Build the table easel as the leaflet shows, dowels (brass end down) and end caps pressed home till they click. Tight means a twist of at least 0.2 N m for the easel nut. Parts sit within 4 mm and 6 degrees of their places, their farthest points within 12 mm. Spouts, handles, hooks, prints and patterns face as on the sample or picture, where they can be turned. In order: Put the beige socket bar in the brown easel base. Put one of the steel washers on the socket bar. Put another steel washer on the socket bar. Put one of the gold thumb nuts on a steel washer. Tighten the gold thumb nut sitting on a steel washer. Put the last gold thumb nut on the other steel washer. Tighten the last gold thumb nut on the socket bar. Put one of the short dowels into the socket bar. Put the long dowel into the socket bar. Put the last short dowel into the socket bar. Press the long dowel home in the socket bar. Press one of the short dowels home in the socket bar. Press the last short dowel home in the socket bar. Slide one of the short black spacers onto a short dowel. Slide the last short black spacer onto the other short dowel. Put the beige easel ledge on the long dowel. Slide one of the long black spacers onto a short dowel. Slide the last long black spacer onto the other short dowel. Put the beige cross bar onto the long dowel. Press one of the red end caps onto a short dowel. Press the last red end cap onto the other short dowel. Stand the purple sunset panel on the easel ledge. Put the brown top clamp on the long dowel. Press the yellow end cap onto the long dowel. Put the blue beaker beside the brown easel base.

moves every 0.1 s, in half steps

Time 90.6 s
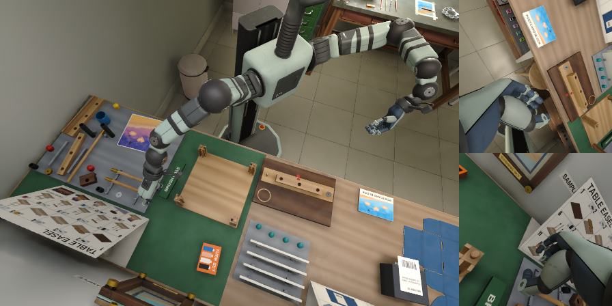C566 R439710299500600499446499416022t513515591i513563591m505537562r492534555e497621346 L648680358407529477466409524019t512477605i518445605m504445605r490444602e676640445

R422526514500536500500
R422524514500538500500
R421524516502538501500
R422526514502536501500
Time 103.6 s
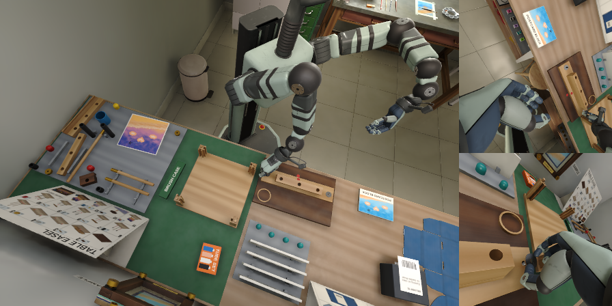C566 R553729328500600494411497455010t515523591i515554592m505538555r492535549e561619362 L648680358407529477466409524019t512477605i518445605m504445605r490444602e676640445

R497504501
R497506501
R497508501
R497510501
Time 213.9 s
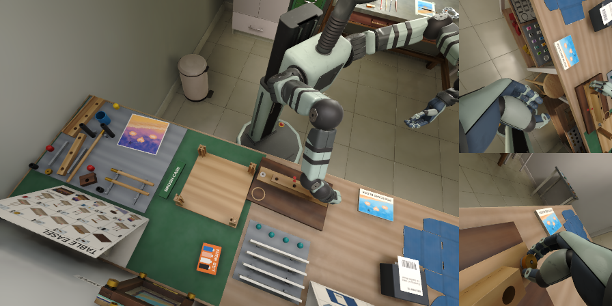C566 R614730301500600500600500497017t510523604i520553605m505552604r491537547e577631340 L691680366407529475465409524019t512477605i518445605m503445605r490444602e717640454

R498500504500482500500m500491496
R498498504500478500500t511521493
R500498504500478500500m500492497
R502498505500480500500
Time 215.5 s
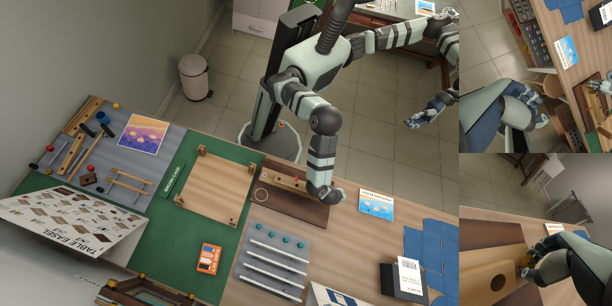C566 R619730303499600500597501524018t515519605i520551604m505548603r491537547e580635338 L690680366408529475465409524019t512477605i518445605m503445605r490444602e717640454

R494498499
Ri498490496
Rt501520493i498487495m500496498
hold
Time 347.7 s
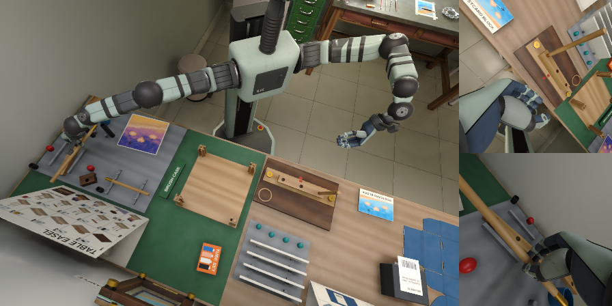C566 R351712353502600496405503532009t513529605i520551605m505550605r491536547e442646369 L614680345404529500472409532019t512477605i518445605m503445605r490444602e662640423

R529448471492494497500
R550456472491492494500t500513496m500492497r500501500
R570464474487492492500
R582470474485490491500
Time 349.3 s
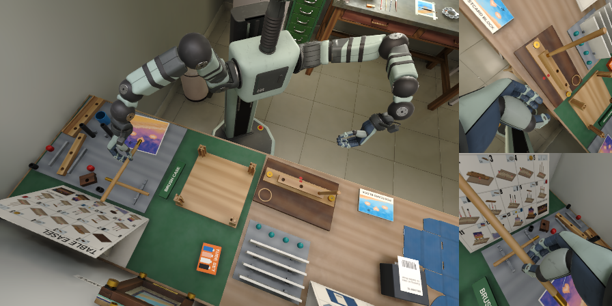C566 R416687327530587461405531497009t513528605i520550605m505549606r491537547e486607374 L614680345404529500472409532019t512477605i518445605m503445605r490444602e662640423

R592472471484488489500e555486510
R592472473484488489500e553490509
R590472471483488491500e553490513
R591472469483488491500e554496507
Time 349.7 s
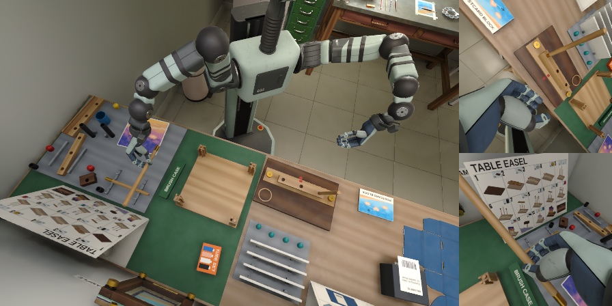C566 R439681320540579453409537483009t513528605i520550605m505549606r491537547e497604377 L614680345404529500472409532019t512477605i518445605m503445605r490444602e662639423

R591474469484488489500e552500507
R591474469484488489500e546498514
R591474469481488491500
R590474471481488491500m499492496
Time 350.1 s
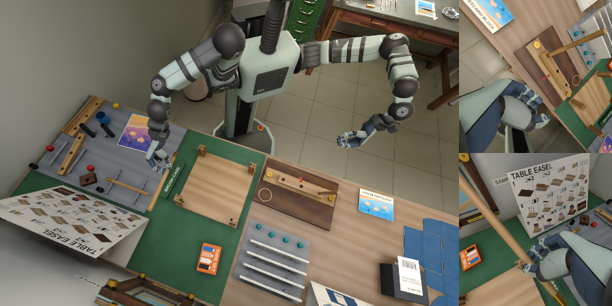C566 R459675312550569448413540471009t513528605i520550605m505549606r491537547e508603380 L614680345404529500472409532019t512477605i518445605m503445605r490444602e662640423

R590474471484488489500
R589472469484488489500
R589472469483488491500
R591474469483488491500
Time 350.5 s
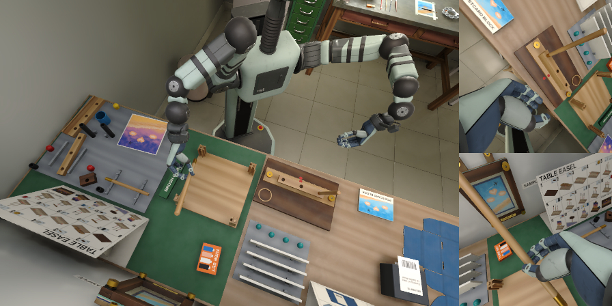C566 R479669306559559445419542458009t513528605i520550605m505549605r491537547e516603385 L614680345404529500472409532019t512477605i518445605m503445605r490444602e662640423

R589474469483490491500
R586474470483490491500e540510505
R584476472483488491500e532508506
R580478473485490491500e523506508
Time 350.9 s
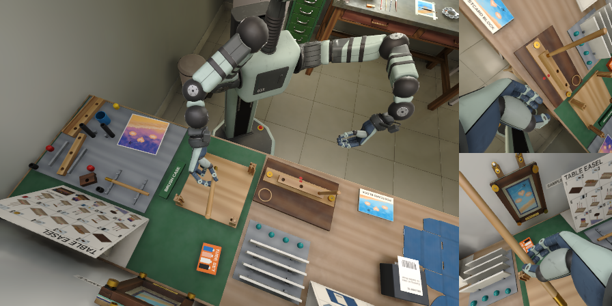C566 R498664299567548444426542447009t513528605i520550605m505549605r491537547e523604388 L615680345404529500473409532019t512477605i518445605m503445605r490444602e662639423

R574478474485490491500e516504511
R574478474485490491500e508500512
R576478473485490491500e500496514
R576476473485490491500e500496510
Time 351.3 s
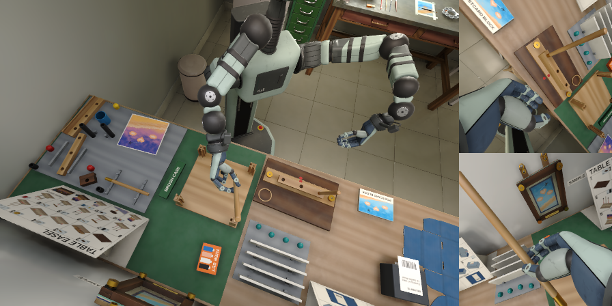C566 R515659293574538444432540438009t513528605i520550605m505549605r491537547e526604391 L615680345404529500473409532019t512477605i518445605m503445605r490444602e662640423

R580478473485490491500e504500503
R581486478485490491500e502502498
R581506490485490491500e492498499
R579528504485490491500t499513496m500492496e483496495
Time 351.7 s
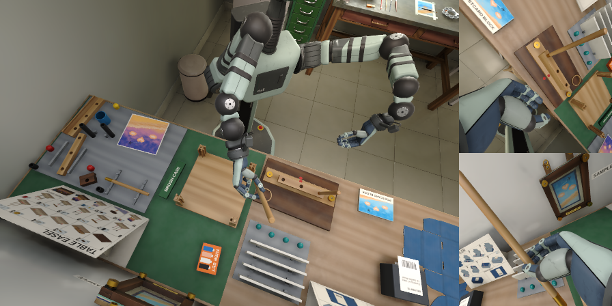C566 R533657288580528447440537429009t513528605i520550605m505549605r491537547e525604392 L615680345404529500473409532019t512477605i518445605m504445605r490444602e662640423

R576546517485490491500e480496486
R574558527485490491500e482500475
R572562529487490494500e484506463
R572564529487490494500e488514451
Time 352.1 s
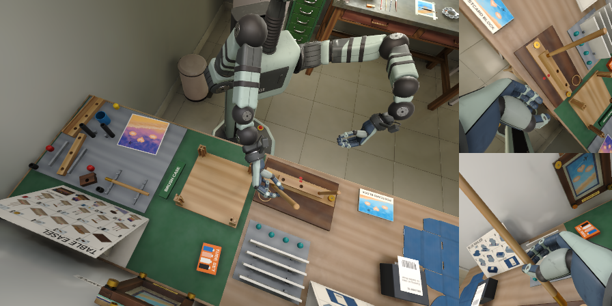C566 R549668293585518450447532421009t512528605i519550605m505549605r491537547e521604388 L615680345404529500473409532019t512477605i518445605m503445605r490444602e662640423

R574562529487492492500e506524444
R574562529485492491500e519532440
R574562529485490491500e524544433
R572562529487490492500e528554432
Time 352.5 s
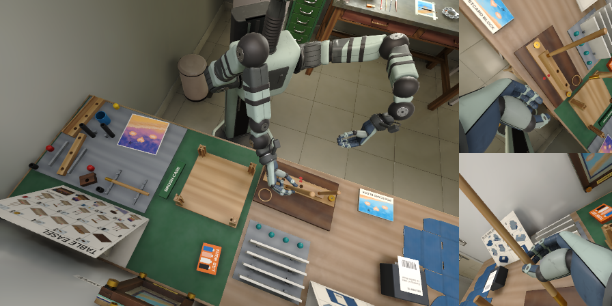C566 R566681299589508455455527415009t512528605i519550605m505549605r491537547e524610376 L615680345404529500473409532019t512477605i518445605m503445605r490444602e662640423

R569558526487492494500e537560437
R565554525487492494500
R557546524489492494500
R544538518491494494500
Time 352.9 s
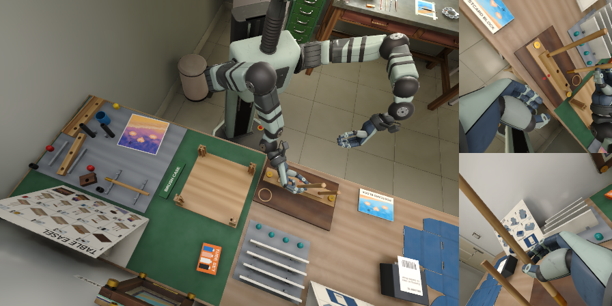C566 R580692304592500460461522410009t512528605i519550605m505549605r491537547e530623363 L615680345404529500473409532019t512477605i518445605m503445605r490444602e662639423

R528526513492496497500
R517516509
hold
R499502504
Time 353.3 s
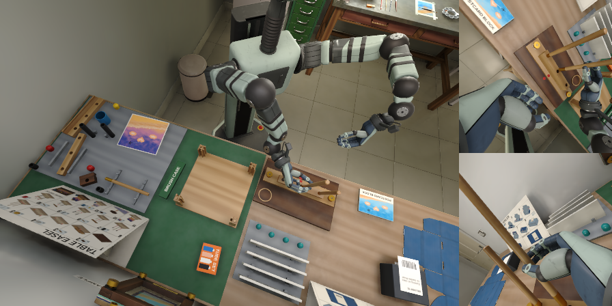C566 R585696306592497462463520409009t512528605i519550605m505549605r491537547e530630357 L615680345404529500473409532019t512477605i518445605m503445605r490444602e662639423

hold
hold
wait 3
R495498503
hold
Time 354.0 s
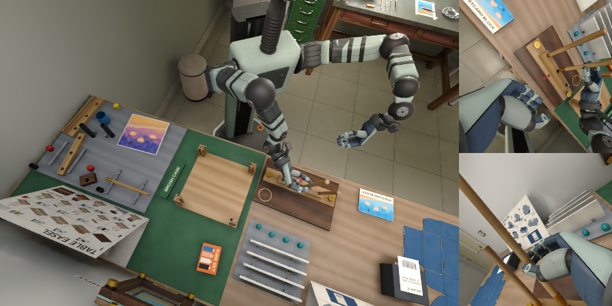C566 R585696306592497462463520409009t512528605i519550605m505549605r491537547e530630357 L615680345404529500473409532019t512477605i518445605m503445605r490444602e662639423

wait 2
R497500504
R497502504
R497504504
R497506504
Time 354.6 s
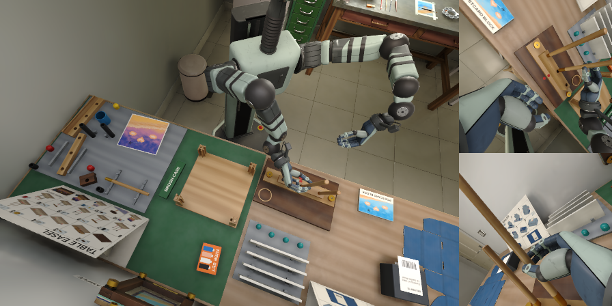C566 R584697306592497462463520409009t512528605i519550605m505549605r491537547e530630357 L615680345404529500473409532019t512477605i518445605m503445605r490444602e662639423

R497508506500498502500
R497510506502498502500
R499510506
R499510506
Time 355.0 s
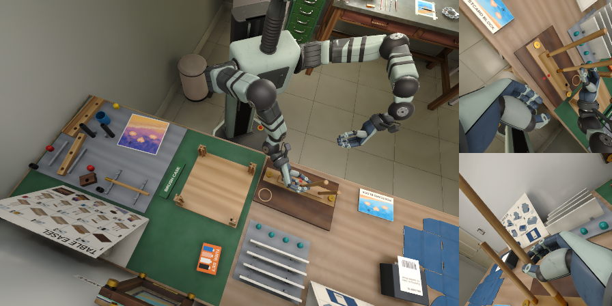C566 R584699307593498463464520409009t512528605i519550605m505549605r491537547e531631357 L615680345404529500473409532019t512477605i518445605m503445605r490444602e662639423

R497510506
R497508506
R499508506
R499510504e507516495
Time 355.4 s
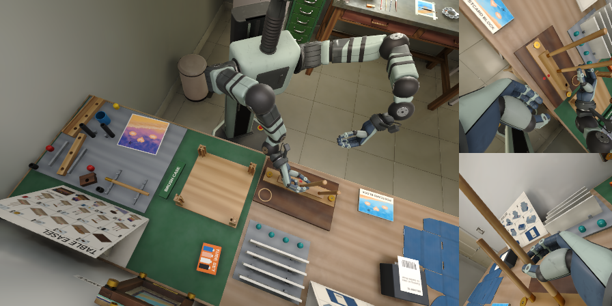C566 R585701307593498463464520409009t512528605i519550605m505549605r491537547e531633355 L615680345404529500473409532019t512477605i518445605m503445605r490444602e662639423

R499510504e507516495
R499510506e505514495
R499506504e503512494
R499504504e506508499
